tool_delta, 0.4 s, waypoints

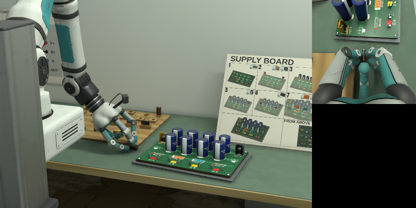R -92 583 1471, 64 76 -12, -76 59 -29, 23, tips 0 -18 146, 18 -6 146, 12 16 147, 13 -17 93, -19 -6 146. Base. Camera 607, 0 30 96, 100 1 0

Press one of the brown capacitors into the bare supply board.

R501500506501502499499t500500500i500500500m500500499r500500500l501501500 B500500500
